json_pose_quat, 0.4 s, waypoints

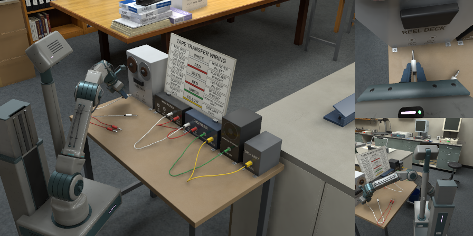R -74 684 57, 23 45 -86, 89 -45 0, 13. Base. Camera 975 -922 1086, -36 77 -53, 91 41 -1
{"arm": {"position": [-0.074, 0.684, 0.057], "rotation": [0.138, -0.822, -0.505, -0.225], "gripper": 0.013}, "base": [0.000, 0.000, 0.000]}

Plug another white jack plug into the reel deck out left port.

{"arm": {"position": [-0.070, 0.697, 0.052], "rotation": [0.142, -0.816, -0.514, -0.224], "gripper": 0.000}}
